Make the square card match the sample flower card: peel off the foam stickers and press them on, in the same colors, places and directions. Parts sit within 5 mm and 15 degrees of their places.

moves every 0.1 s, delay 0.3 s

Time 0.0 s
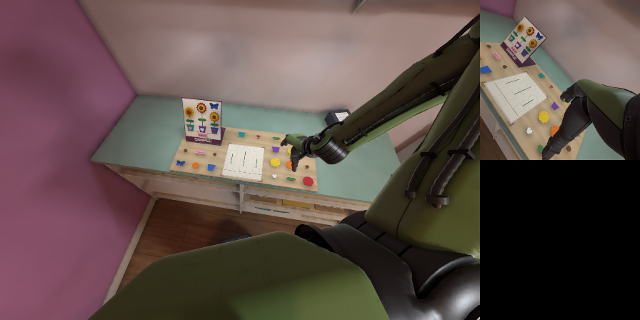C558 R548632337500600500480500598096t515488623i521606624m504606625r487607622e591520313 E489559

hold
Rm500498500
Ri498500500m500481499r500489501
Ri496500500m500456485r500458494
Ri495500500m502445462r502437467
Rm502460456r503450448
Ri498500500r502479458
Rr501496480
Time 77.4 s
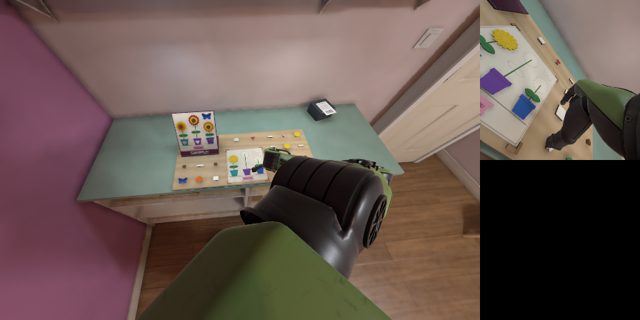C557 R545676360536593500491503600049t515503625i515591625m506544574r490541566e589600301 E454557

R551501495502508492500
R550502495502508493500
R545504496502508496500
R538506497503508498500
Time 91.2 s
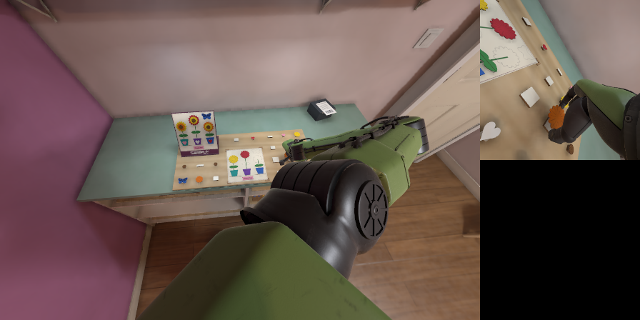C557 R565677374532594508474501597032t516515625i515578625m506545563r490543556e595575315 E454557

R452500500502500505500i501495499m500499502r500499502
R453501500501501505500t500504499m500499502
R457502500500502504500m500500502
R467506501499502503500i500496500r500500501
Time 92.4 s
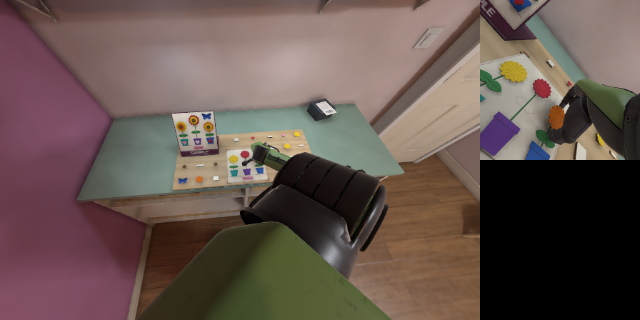C557 R525682373521597506480498598032t515514624i515579625m506544569r490541561e575614300 E454557

R500501500t501500500i500499500
Rt500498500i500502500
Rt500497500i500503500
R500494496t500496500i500504500
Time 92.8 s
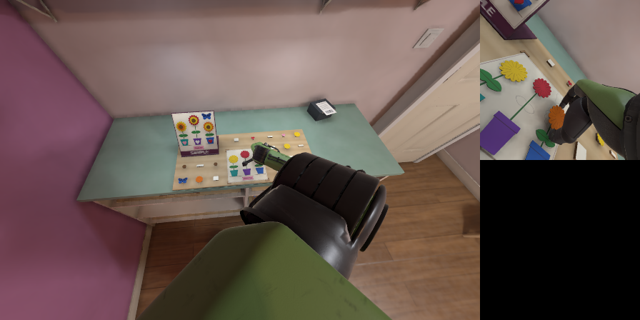C557 R525682373521597507480498598033t514514624i515579625m506544569r490541561e575614300 E454557

R501490493501499499500t500495500i500505500m500500501r500500501
R501492495m500500503r500499503
Rt500499500m500500504r500499504
R499500500500500500500t501500500m500500504
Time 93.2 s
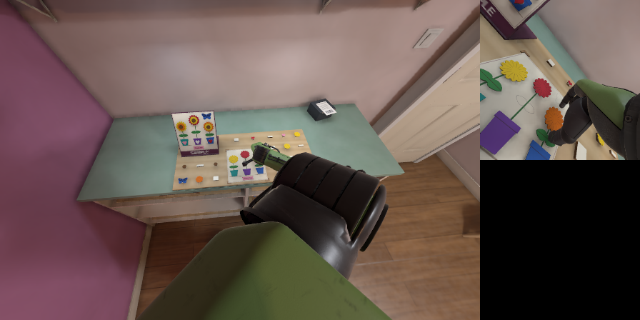C557 R525681373521598507480498598037t514511624i515582625m506544569r490541561e576614300 E454557

Rr500500502
hold
Rr500500501
R502501492498500498500
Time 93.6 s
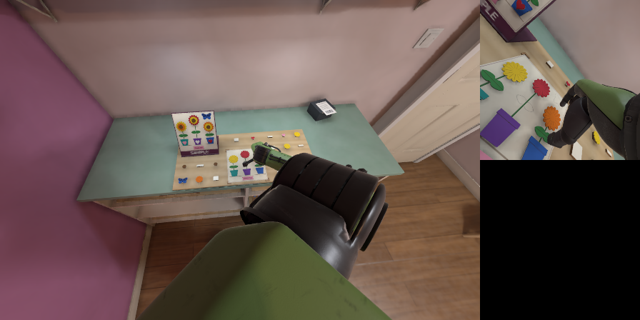C557 R525679372522597507479497598042t515508624i515585625m506544573r490540564e577612300 E454557

R504504479495501495500
R504508477494501495500
R502511487496501498500
R500510496498501500500
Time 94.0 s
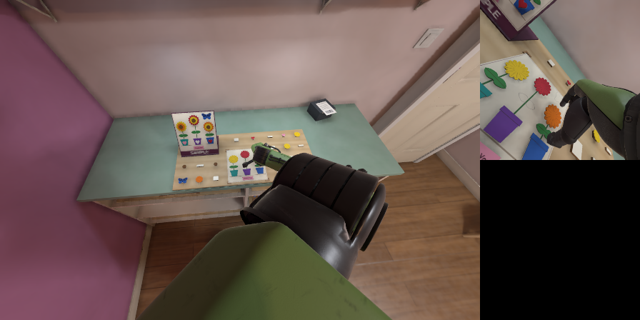C557 R526680369524597505479500598042t515508624i515585625m506544574r490540566e577613300 E454557

hold
hold
R500497500500499499500t500503500i502497500
R498489498501498499500t500504500i502495500r500500499
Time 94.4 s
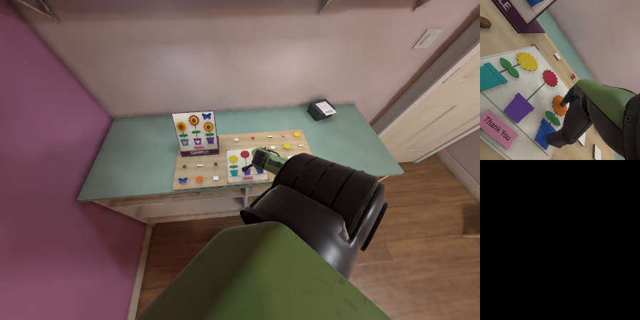C557 R527682365527596501480505598042t515508624i513585625m506544574r490540566e577615297 E454557

R485485495501497503500m500500498r500500498
R472487490501495506500t500503500i500496500m500500497r500500497
R460491487500494510500t499500500i500502500m500500501r500500501
R452495485500495514500t500499500
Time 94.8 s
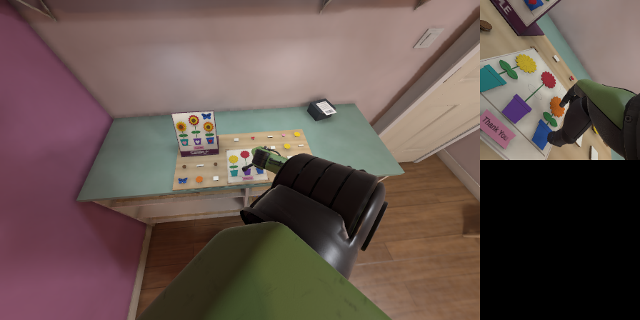C557 R526679364527596502478503598037t515511624i515581625m506544574r490540565e578613297 E454557

R449498485499496515500
R448500485499497515500
R448500485498498516500
R449501484498499516500
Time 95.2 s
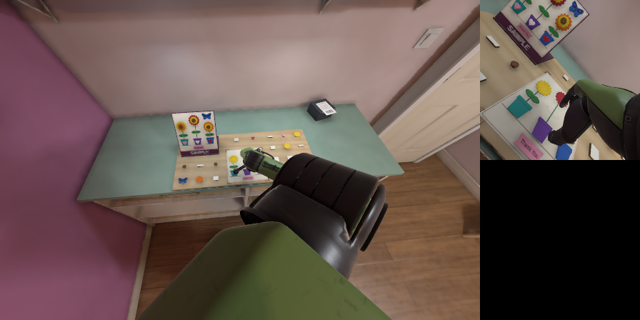C557 R507676359510599504471499596037t515512624i515582625m506544574r490540565e573618293 E454557

R449501484498499515500
R448501484497499514500
R448501484497500514500
R449502484497500513500
